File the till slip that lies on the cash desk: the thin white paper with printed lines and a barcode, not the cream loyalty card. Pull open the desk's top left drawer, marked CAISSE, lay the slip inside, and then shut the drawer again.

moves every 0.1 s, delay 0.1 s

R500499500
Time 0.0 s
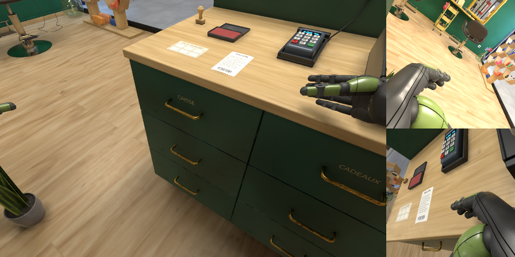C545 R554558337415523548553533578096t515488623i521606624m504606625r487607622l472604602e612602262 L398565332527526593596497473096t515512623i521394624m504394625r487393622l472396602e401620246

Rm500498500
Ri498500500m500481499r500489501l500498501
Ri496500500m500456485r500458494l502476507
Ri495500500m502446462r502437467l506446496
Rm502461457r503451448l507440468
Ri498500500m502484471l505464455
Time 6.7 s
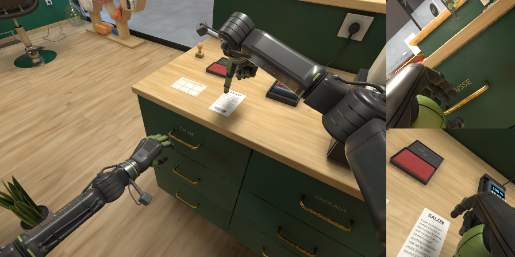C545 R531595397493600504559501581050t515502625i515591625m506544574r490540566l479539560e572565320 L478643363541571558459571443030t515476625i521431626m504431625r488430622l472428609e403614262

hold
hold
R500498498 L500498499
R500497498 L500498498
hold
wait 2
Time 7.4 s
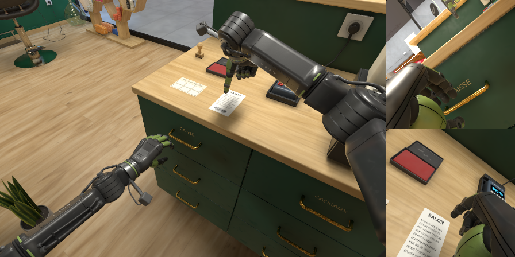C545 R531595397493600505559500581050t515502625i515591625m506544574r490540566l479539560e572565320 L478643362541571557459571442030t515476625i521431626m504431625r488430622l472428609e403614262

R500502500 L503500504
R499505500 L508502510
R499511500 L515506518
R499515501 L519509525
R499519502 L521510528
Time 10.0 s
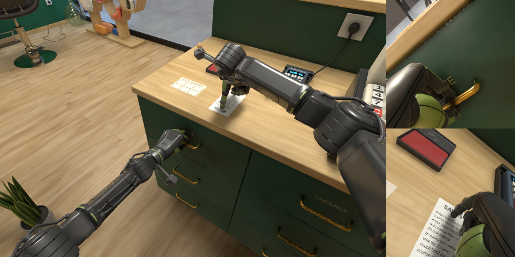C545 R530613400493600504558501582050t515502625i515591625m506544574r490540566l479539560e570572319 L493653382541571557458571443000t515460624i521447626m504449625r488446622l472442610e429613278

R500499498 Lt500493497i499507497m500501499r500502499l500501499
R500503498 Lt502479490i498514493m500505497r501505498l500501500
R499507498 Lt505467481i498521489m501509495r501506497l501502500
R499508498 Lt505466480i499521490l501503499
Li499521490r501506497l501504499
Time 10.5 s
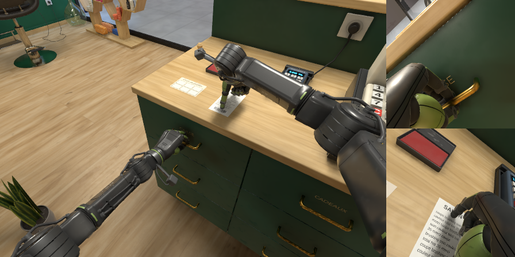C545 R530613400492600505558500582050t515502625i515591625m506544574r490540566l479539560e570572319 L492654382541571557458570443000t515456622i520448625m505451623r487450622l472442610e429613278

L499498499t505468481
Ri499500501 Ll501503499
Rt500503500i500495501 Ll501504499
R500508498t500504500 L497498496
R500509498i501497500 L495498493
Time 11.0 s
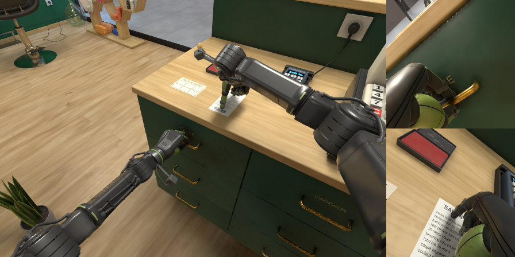C545 R530613400492600506558500582050t514502624i514591626m506544574r490540566l479539560e570572319 L493654383541571557458570443000t515456622i521448625m506452623r487451622l472442609e430613279

R500509498498500500500t501505500i501496500 L494498491
Ri501496500 L492498488i498522489m499507496r502507497l501504499
Rt500506500i500495500 L491498486
Rt500506500i500494500 L490498485
R499509496t500507500 L488498483
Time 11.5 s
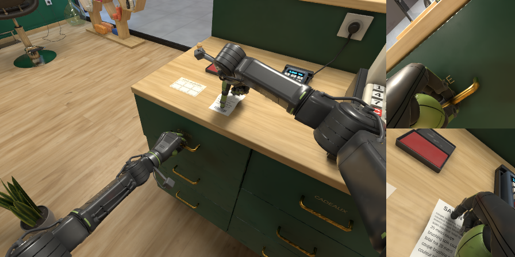C545 R530613400492600505558500582048t514503624i514589625m506544574r490540566l479539560e570572319 L490654379541571557458570443000t515455622i521448625m504452623r487450622l472442610e425614276

L487498482t506468481
Rt501507501i501493501 L485498480r501506497
R500509498 L483498477
L480498472
Rt501505500i501499500 L477498468
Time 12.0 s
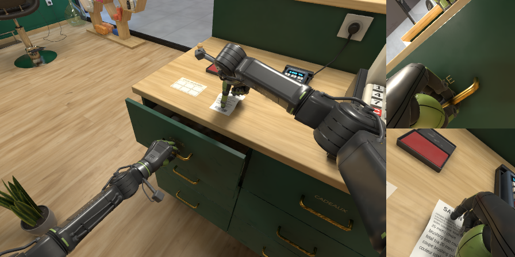C545 R530613400492600505558500582044t515506624i515587625m506544574r490540566l479539560e570572320 L482654367541571557458570443000t515455622i521448625m504453623r487451622l472442610e413618265

L475498465
L474498464
Rt500505500 L474498464
L474498464
Rt500505500 L475498464t506467480
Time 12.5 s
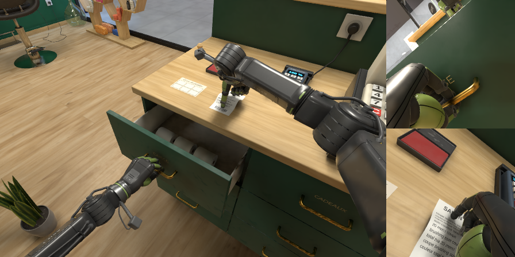C545 R530613401492600505558501581044t514507624i515589625m506544574r490540566l479539560e570572320 L468654349541571557458570443000t515455622i521448625m504453623r487451622l472442610e399618247

R501509498 L474498464
R501505498 L474498464
R501499498500500500500 L474498464
R500490497t501512500i501485500m500500499r500500499l500500499 L475498466
R498480496t502527496i502470496m500500497r500500497l500500497 L476498467
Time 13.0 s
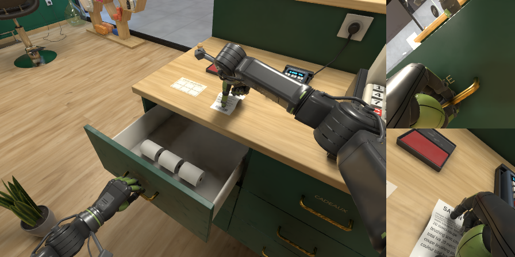C545 R530612399492600505558501581035t515513624i515583625m506544574r490540566l479539560e571572319 L455654329541571557458570443000t515455622i521448625m504453623r487451622l472442610e389614226

R496471493t503540488i504458488l501500497 L478498470m501506497r501505498
R493469489t503537486i504465486m500500497r500500497 L481498474
R494476490t499490504i498508505m500500503r500500502l500500502 L486498481
R498489495t499486507i497512507 L493498491
Rt499489505 L498498498l500503499
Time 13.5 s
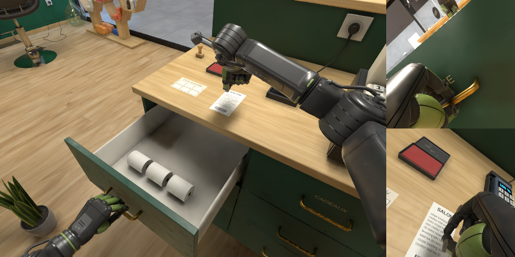C545 R528600396492600505558500582000t516537621i518557623m506543573r490540564l479539558e571567320 L447654319541571557458571443000t515455622i521448625m505453623r487452622l472442610e386610216

Rt499500501i499499501l500500501
Rt499506500i500495500 Lr502505498
R500499499t500506500i501495500 L499498500
Rt500505500i501495500 L500499499500500500500
Rt500504500i500495500 Lt505467480
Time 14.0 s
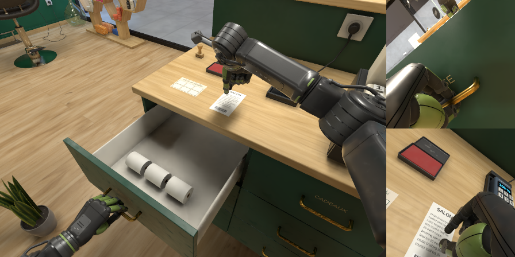C545 R528600396492600505558501581001t515535624i516558626m506544574r490540566l479539560e571567320 L447654318541571557458571443000t515455622i521448625m505453623r488452622l472442609e386610215

Rt500504500i500495500
Rt500499500i500497500
R501499499t500484500i499516499
Rt500472500i499528500 L500498498
R501501500500500499500t500468500i499534499 L499498497
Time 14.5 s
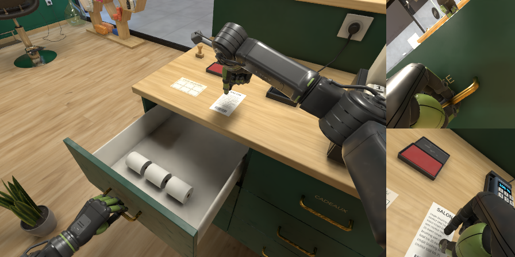C545 R528600396492600505558501581009t515529625i516562626m506544574r490540566l479539560e571567320 L447654318541571557458570443000t515455622i521448625m505453623r488452622l472442609e386610215

R502503502 L498499497
R502505503499500499500 L498499496
R502507503499500498500 L498498496
R502508503499500498500 L498498496
R502509504499500498500
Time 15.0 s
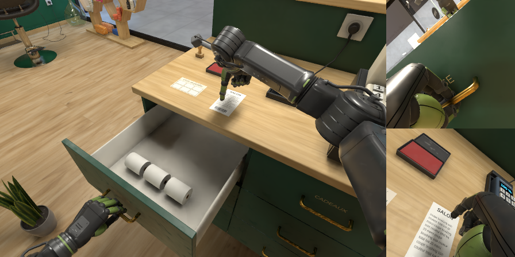C545 R529604398495600503558500581050t515502624i515591625m506544574r490540566l479539560e569567321 L446654317541571557458570443000t515455622i521448625m505453623r488452622l472442609e385609214

R502509503 L499498497l501503499
R502509502499500499500 L498498496
R502507501 L498498496
R500505499 L498498496
R500503499
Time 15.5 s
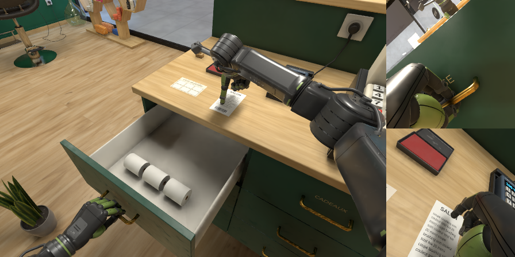C545 R530609400497600501558501581050t515502624i515591625m506544574r490540566l479539560e568569321 L446654316541571557458570443000t515455622i521448625m505453623r488452622l472442609e385608213

R500502499 L499498497
hold
hold
Lr500504498
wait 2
R501501499
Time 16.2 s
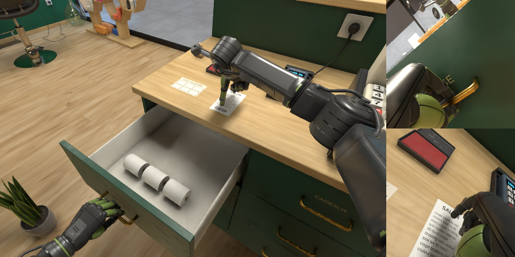C545 R530609400497600502558501581050t515502624i515591625m506544574r490540566l479539560e568569321 L445654316541571557458570443000t515455622i521448625m505453623r487452622l472442609e385608213

R501503499
R501505499
R500504499
R500504499
R500504499
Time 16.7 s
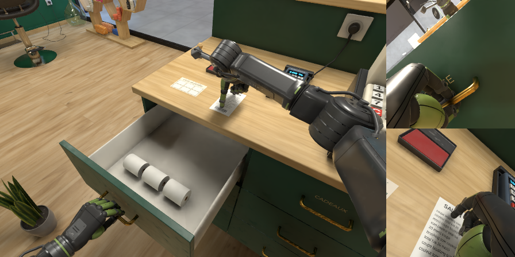C545 R530612400497600501558501581050t515502624i515591625m506544574r490540566l479539560e568570320 L445654316541571557458570443000t515455622i521448625m505453623r487452622l472442609e385608213

R500505499
R500499499 L500499499500500500500
Ri500501501
Ri500501501
R501499499
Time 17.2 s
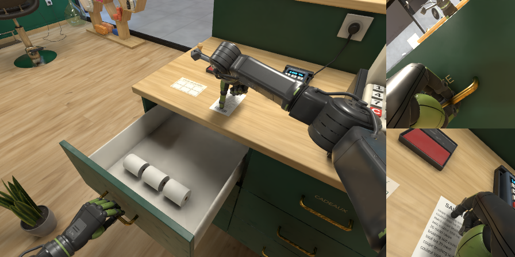C545 R530613400497600502558500581050t515502624i515591625m506544574r490540566l479539560e567570321 L445654316541571557457570443000t515455622i521448625m505453623r487452622l472442609e385608213

Ll500502500
hold
Ri501501499
R501502499t500508500i500495500m500500499l500500499 Lt505469481l501504499
R501506499t501516500i501486500m500500497r500500497l501500497 Li498523488
R500508498t501518500i501484501
Rt501512500i501488500m500500497r500500497l501501497
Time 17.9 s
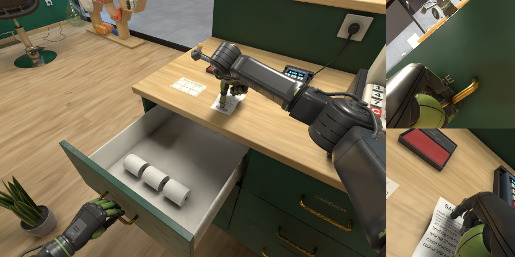C545 R530613401497600503558500581038t515511625i515585626m506544572r490540563l479539557e568571321 L445654316541571557457570443000t515455622i521448625m505453623r487453622l471443610e385608214

Rm500500497r500500497l501500498
R501509499i500495499m500500497l500500498
Rt500503500i500497500m500500497r500501497l500500498 Lr501503499
Rt501515498i501486499r499501499l500501499 Ll502504499
Rt502529493i503472494r499501499
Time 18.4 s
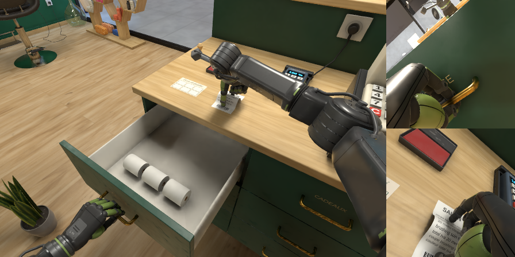C545 R530613401496600502558500581033t515514624i515581625m506544568r491541560l479540554e568571321 L445654316541571557458570443000t515455622i521448625m505453623r487453622l471443610e385608214

Rt504540487i505459487m500501498r499501499l500501499
R500508497499500500500t503532487i505464486m500500497r500501498l500501498
Rt502521491i502479491m500500497r500501498
Rt502521491i502479490m500501498r500501498l500501498
R501504498t503522490i504477489m500501498r500501498
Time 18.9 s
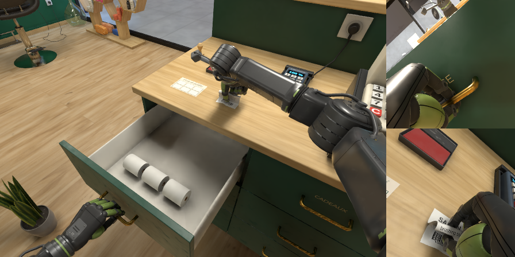C545 R530614400497600503558500581000t516542619i518555621m506544564r490542557l478541552e568571321 L445654316541571557457570443000t515455622i521448625m505453623r487453622l472443610e385608214

Rt503523489i504476488
R501505499t503524488i504474487
Rt504526487i505473486
Ri506472485
Rt504527486
Ri506471484
Rt504528485 Lr501502499
hold
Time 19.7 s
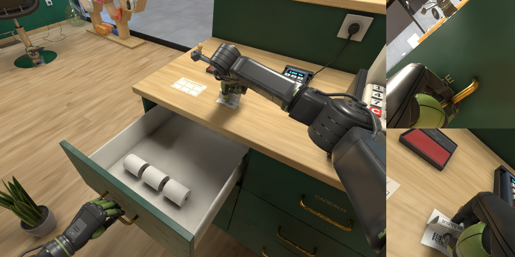C545 R530613401497600503558500581000t516543621i517555623m506545562r490543556l478542551e568571321 L445654316541571557457570443000t515455622i521448625m505453623r487453622l472443610e385608214

Ri506470483
hold
hold
Rt504529485
hold
Rt504529484
Rt504529484i506469482
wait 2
R502502499
R502496498
R501486498
R499476496t505530483 Ll502504499
R496470492i506468481 Lr500501499
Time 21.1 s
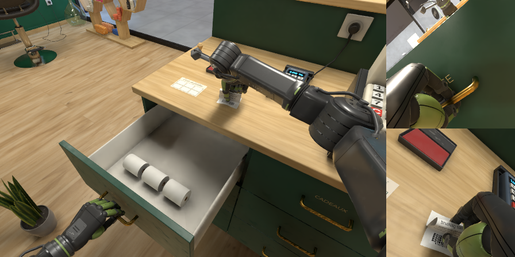C545 R530611400497600502558500581000t515543621i517556624m506545562r490543556l478542551e568569320 L445654316541571557458570443000t515454622i521448625m505453623r488453622l472443610e385608213

R494470489
R495476491
R497485494
R499492496 Lr500501500
R500497498
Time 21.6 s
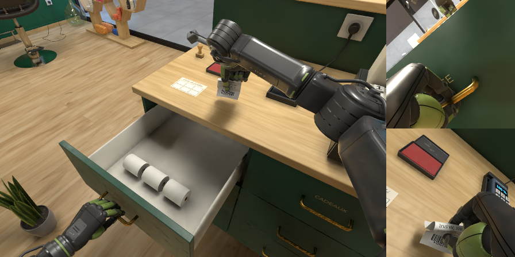C545 R527598396497600502558500581000t515543621i517555624m506545562r490543556l478542551e568564321 L445654316541571557458570443000t515454622i521448625m505453623r487453621l472443610e385608213

hold
hold
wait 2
R496498494501499501500
R491498488501498502500
R483499479502497504500
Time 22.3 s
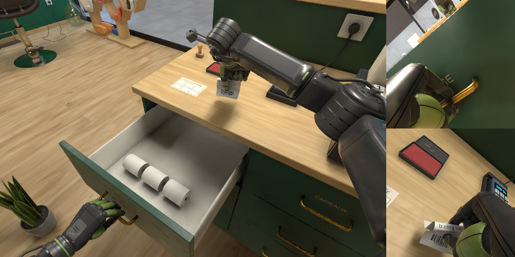C545 R525598394496600502557500582000t515543621i517555624m506545562r490543556l478542551e569564321 L445654316541571557458570443000t515454622i521448625m505453623r487453622l472443610e385608213

R475499471504496507500
R470498464505495508500e509506497
R467498461504495509500e508504497
R465499460504494509500
R465501460504494509500
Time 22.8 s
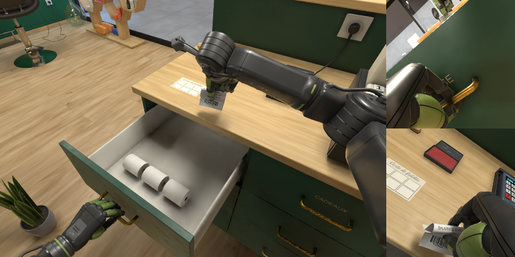C545 R511598380484598509551501586000t515543621i517555624m506545562r490543556l478542551e573567320 L445654316541571557458570443000t515454622i521448625m505453623r487453622l472443610e385608213

R466504461504494509500
R467511464504494509500
R473525472504494508500
R480539481503495507500
R489548491502497506500
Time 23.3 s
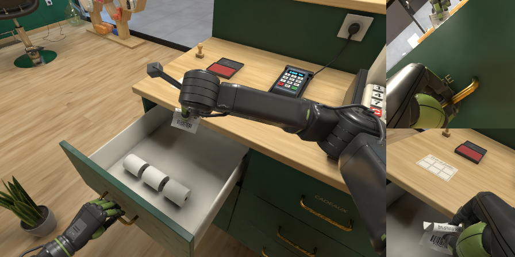C545 R492604361468594514541501591000t515543621i517555624m506545562r490543556l478542551e572575319 L445654316541571557458570443000t515454622i521448625m505453623r487453622l472443610e385608213

R495551499502498504500
R499552503502498503500e504528487
R500552504502498503500e504528486
R502552505
R503552507501499502500
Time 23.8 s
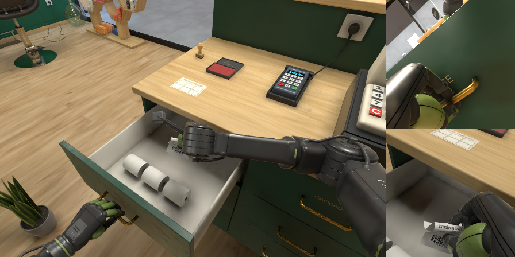C545 R488632360460590515537500593000t515543621i517555624m506545562r490543556l478542551e573590312 L445654316541571557458570443000t515454622i521448625m505453623r487453622l472443610e385608213

R504551509501498502500e498502499 Ll501504499
R507550512e494485510
R510547515e487479515
R512546514e481482514 Ll502505498
R509538510e476484513
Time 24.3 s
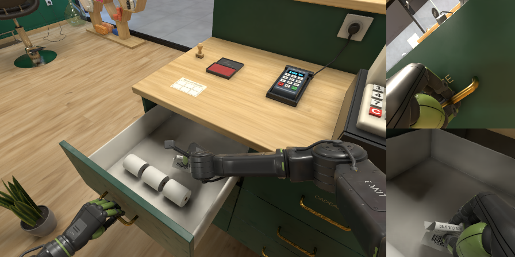C545 R491660366458589516535500594000t515543621i517555624m506545562r490543556l478542551e570590313 L445654316541571557458570443000t515454622i521448625m505453623r487453622l472443610e385608213

R505529506e475488510
R502520502e478492507 Ll501504499
R502513499500500500500e483493505
R501506499
Lr501500500
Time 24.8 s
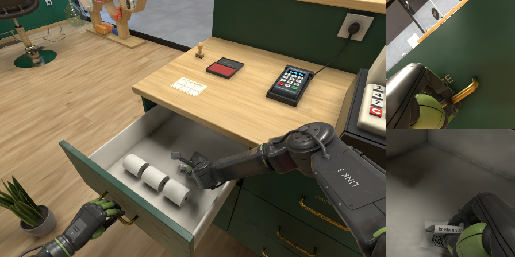C545 R494676369458589516535500594000t515543621i517555624m506545562r490543556l478542551e558583318 L445654316541571557457570443000t515454622i521448625m505453623r487453622l472443610e385608213

Ll502505499
hold
Ri506469482 Lr500501500
R501499498500502500500t503519491i503479490m500500502r500500502l500499501 Ll502505498
R501499498500504500500t502495500i500502499m500499507r500499504l501499503
Rt501478503i498518502m500500507r500498508l501498507
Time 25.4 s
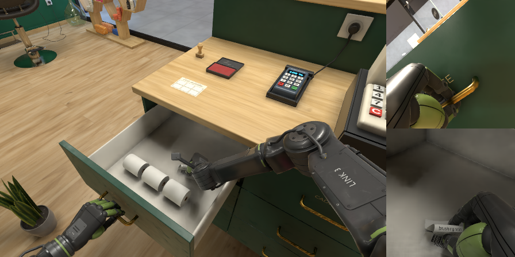C545 R494676369458589517538500593000t515542621i518555623m506544565r490542558l478541552e558584318 L445654316541571557457570443000t515454622i521448625m505453623r488453622l472444610e385608213

Rt500474503i497522502m500499508l500499504
Rt500480502r500499505
Rt500493500i500506500m500499504l500500502
Ri500501500
Ri500499500r500500501
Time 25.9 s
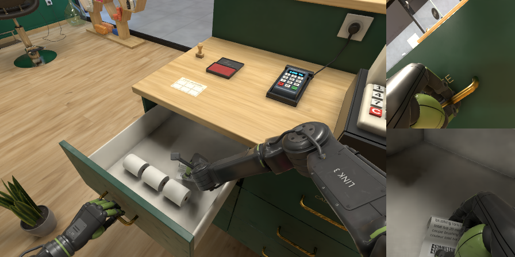C545 R494676369458589517538500592027t515518624i515576625m506543574r490540565l478540558e558584318 L445654316541571557457570443000t515454622i521448625m505453623r488453622l472444610e385608213

hold
Rl500499501
R501499500
hold
Rl501500500
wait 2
R500493498
R499486497
